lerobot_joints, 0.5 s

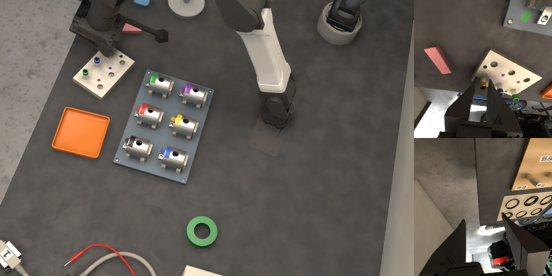R joints -10 -6 109 56 75 -24, 352 -325 127, 37 19 -91, -30 95 8, 75. L joints -4 28 90 48 90 0, 462 327 30, 24 2 -97, -7 100 0, 25. Camera 128 1020 1205, 4 -44 -89, -92 -37 14
{"right_j1.pos": -10.0, "right_j2.pos": -5.7, "right_j3.pos": 109.1, "right_j4.pos": 56.4, "right_j5.pos": 75.2, "right_j6.pos": -24.2, "right_grip.pos": 100, "left_j1.pos": -3.7, "left_j2.pos": 27.5, "left_j3.pos": 90.3, "left_j4.pos": 48.3, "left_j5.pos": 90.3, "left_j6.pos": 0.4, "left_grip.pos": 33}

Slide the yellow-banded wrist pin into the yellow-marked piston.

{"right_j1.pos": -10.0, "right_j2.pos": -5.7, "right_j3.pos": 109.1, "right_j4.pos": 56.4, "right_j5.pos": 75.2, "right_j6.pos": -24.2, "right_grip.pos": 100, "left_j1.pos": -3.7, "left_j2.pos": 27.5, "left_j3.pos": 90.3, "left_j4.pos": 48.3, "left_j5.pos": 90.4, "left_j6.pos": 0.5, "left_grip.pos": 2}
